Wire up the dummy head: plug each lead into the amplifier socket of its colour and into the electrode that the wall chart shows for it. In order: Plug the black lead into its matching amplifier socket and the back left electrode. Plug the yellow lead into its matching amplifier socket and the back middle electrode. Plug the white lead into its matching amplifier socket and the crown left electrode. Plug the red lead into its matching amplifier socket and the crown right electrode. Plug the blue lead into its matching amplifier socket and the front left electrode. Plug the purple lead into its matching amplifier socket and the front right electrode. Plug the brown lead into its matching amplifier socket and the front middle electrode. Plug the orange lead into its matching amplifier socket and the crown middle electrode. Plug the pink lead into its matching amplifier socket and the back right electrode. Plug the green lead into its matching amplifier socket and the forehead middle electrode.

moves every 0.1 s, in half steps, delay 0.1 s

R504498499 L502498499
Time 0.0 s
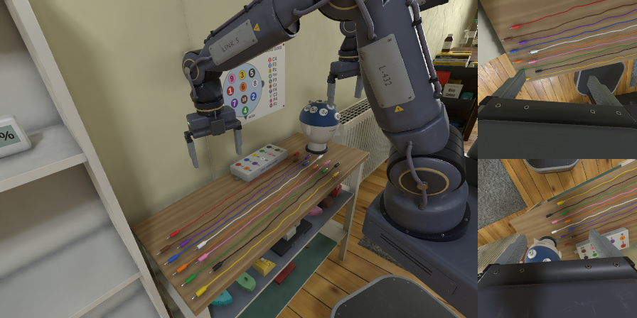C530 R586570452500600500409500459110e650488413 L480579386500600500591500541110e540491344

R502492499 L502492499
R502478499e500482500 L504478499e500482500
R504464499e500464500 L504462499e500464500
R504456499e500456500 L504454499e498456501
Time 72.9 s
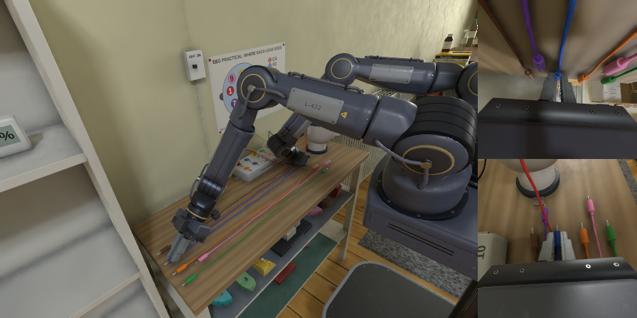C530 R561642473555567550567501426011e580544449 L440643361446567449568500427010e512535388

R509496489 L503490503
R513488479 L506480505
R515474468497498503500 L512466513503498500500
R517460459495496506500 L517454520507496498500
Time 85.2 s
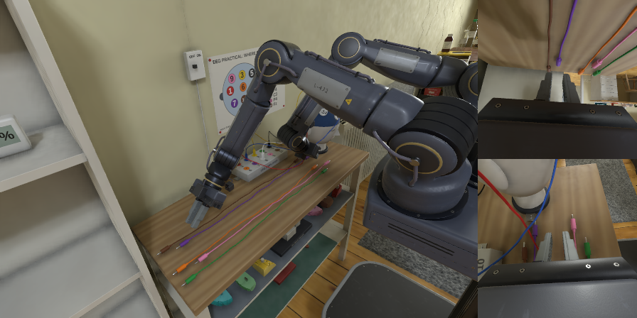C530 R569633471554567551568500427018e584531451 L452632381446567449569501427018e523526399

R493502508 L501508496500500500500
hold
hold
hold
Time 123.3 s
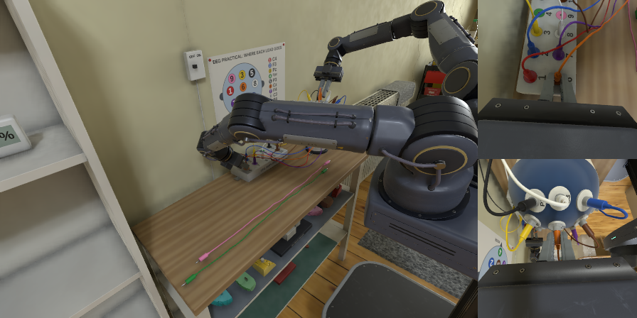C530 R583581506459573446580501440011e664516489 L497632460550573546568500427011e504549376

R501498496 L501500498
L503498497
hold
hold
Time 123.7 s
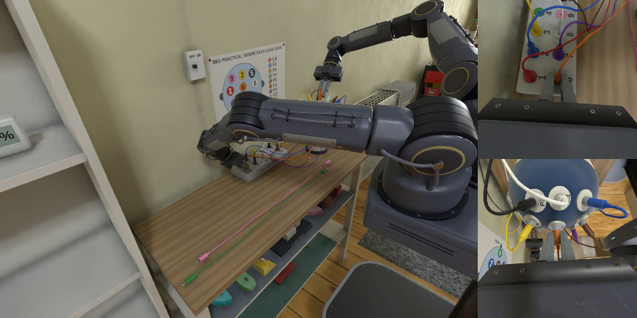C530 R583581506460574447580500440011e664516488 L497632460549574546568500427011e504548376

R501498496500500500510 L501498498500500500510
R500498497500500500507 L501498498500500500507
hold
hold
hold
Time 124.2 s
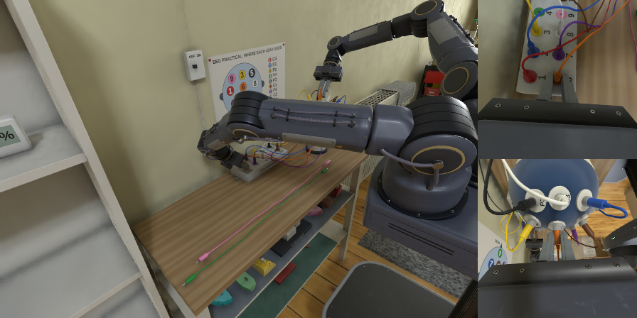C530 R583581506460574447580500440013e665515488 L497632460549574546568500427021e504548376

R501498498
R503496500 L500498497
R506488502 L498490493
R509476505 L492478488
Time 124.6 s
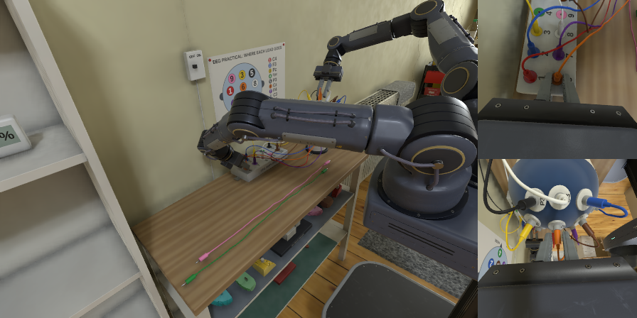C530 R583581506460574447580500440018e664515488 L497632460549574546568500427018e504547376

R515460510501500498500 L486462480499500502500
R519446511504500495500 L481450470497500503500
R520440501511500491500 L479446458492500509500
R520440489517502486500 L478448446487500515500
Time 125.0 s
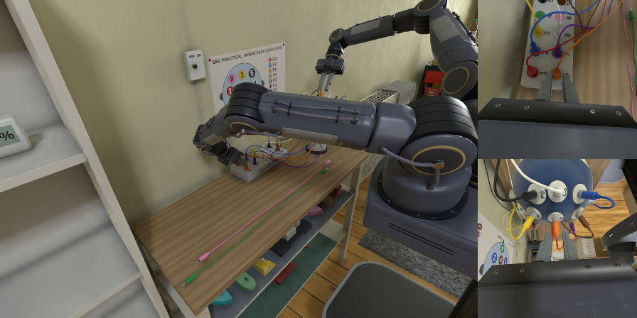C530 R585573508461576448580500440018e665512486 L494625456548575545568500427018e503541372

R520444467521504482500e510438455 L483454435482502521500
R516452451524504479500 L488460423477500523500
R513464437527502475500 L490466411476500524500
R512478428527502476500 L492470403475500526500
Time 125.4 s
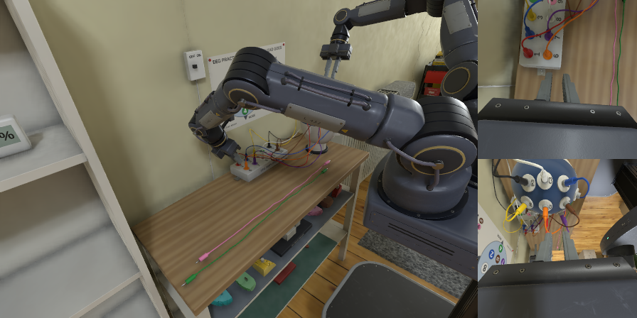C530 R589561503470587461578499438018e667498476 L490615442536587534568500427018e506523366

R510500424527504476500 L493470401475500526500
R509520426527504476500 L493468401475500526500
R506540429527502476500 L491466404475502526500
R507556432527502476500 L487462409476502524500
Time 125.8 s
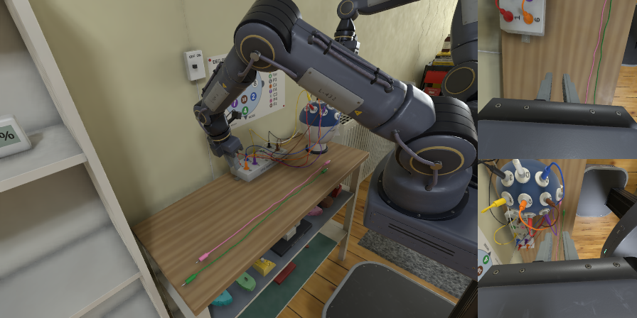C530 R591561487487597481576497435018e667486463 L488608420518597517568500427018e515505359

R507568432527504476500 L481456412475500526500
R505572433527504476500 L476454418475500526500
R504576435527502476500 L471454424475500526500
R503576436525502477500 L468460430475500526500
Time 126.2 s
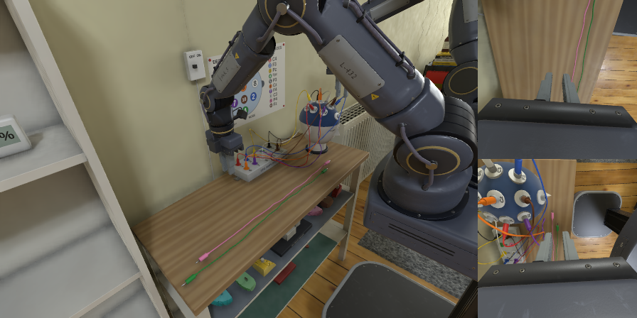C530 R592575472506600501574497433018e660484461 L484599402499600500568501427018e525492355

R502576443525504477500 L470478437475500526500
R498580451527504475500 L473498442474500527500
R495584464527504475500e368552515 L477524448474500527500
R491588474525504477500 L480546450475500526500
